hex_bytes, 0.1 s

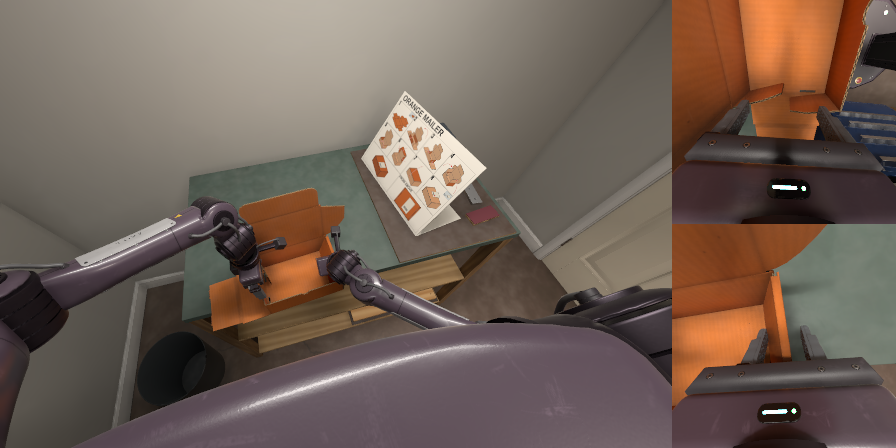R -10 744 365, -14 85 51, 97 0 26, 47. L -215 694 285, 0 100 2, 27 2 -96, 98. Base. Head -16 56. Camera 782, 0 83 56, 100 0 0

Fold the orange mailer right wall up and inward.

800800800800800800EE18008008008008008001AF800800800800800
